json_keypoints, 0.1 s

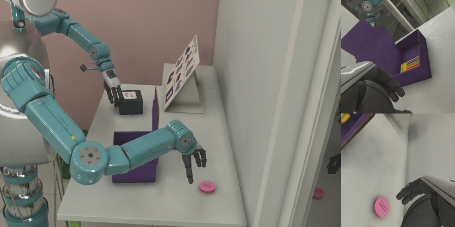R 567 -348 116, 19 -16 -97, 66 75 0, 84, tips 15 -3 125, 21 96 126, 4 96 125. L 397 161 144, 9 -6 -99, -31 95 -8, 28, tips 15 -25 125, 21 -68 125, 4 -68 126. Base. Camera 94 -1369 933, 30 83 -47, 95 -32 5
{"right": {"points": [544.9, -328.2, 232.4, 533.4, -386.8, 116.2, 601.6, -308.9, 116.2], "thumb": [14.9, -2.7, 124.7], "index": [20.9, 96.0, 125.7], "middle": [4.4, 95.7, 125.2]}, "left": {"points": [386.5, 168.5, 263.0, 389.7, 183.9, 141.7, 404.6, 138.8, 145.7], "thumb": [15.1, -25.3, 124.7], "index": [20.7, -67.6, 125.5], "middle": [3.8, -68.3, 125.6]}, "base": [0.0, 0.0, 0.000]}

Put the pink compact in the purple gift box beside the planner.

{"right": {"points": [591.7, -299.4, 212.3, 580.6, -358.1, 96.2, 648.8, -280.7, 96.3], "thumb": [15.0, -2.0, 124.7], "index": [20.9, 96.2, 125.7], "middle": [4.5, 95.9, 125.2]}, "left": {"points": [386.5, 168.6, 263.0, 389.6, 183.9, 141.6, 404.5, 138.8, 145.7], "thumb": [15.1, -25.3, 124.8], "index": [20.7, -67.8, 125.5]}, "base": [0.0, 0.2, 0.000]}
